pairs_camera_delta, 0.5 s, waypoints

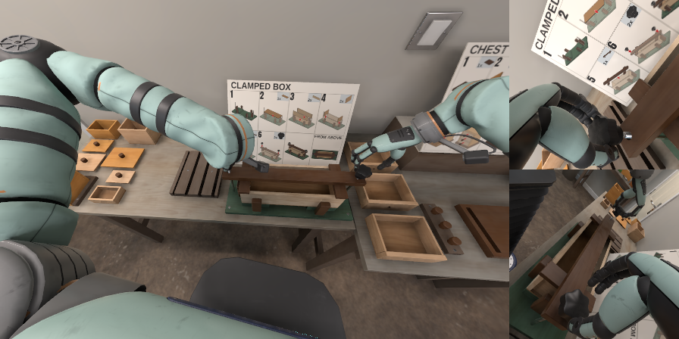R 293 -12 434, 3 58 82, -99 -12 12, 44, tips 13 11 104, 18 68 105, 3 68 105. L -76 -24 464, -25 56 79, -2 81 -58, 31, tips 13 -14 105, 18 -58 105, 4 -58 105. Base. Head 12 48. Camera 548, -3 -58 -82

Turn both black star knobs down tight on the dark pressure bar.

R: position x=+0 y=+4 z=+7 grip=+1 thumb thumb_x=+0 thumb_y=+0 thumb_z=+0 index index_x=+0 index_y=+0 index_z=+0 middle middle_x=+0 middle_y=+1 middle_z=+0 | L: position x=-1 y=+5 z=+9 rotation rx=-0.1 ry=-0.4 rz=+0.3 grip=-15 thumb thumb_x=+1 thumb_y=-18 thumb_z=-3 index index_x=-1 index_y=+10 index_z=-3 middle middle_x=+0 middle_y=+8 middle_z=-3 | base forward=+0 left=+0 turn_left=+0.0
